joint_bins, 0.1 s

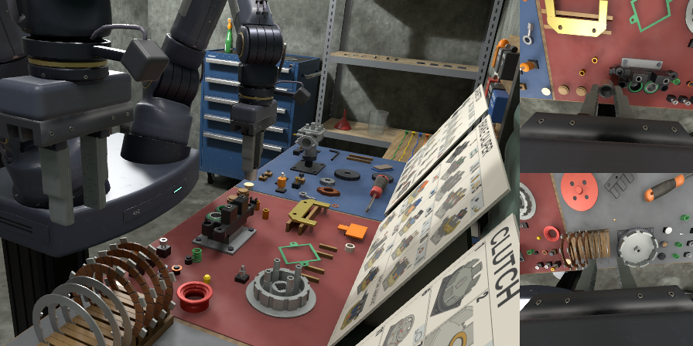R joints 14 6 -9 95 -18 72 -18, 381 -418 223, 0 0 -100, 1 -100 0, 31. L joints -32 26 0 115 -22 51 48, 354 50 125, 0 0 -100, 0 -100 0, 24. Torso joints 530. Base. Camera 687 -714 411, -36 87 -34, 91 40 8

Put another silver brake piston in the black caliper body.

128 128 128 128 128 128 128 72 121 137 130 124 129 126 137 35 128 128 128 128
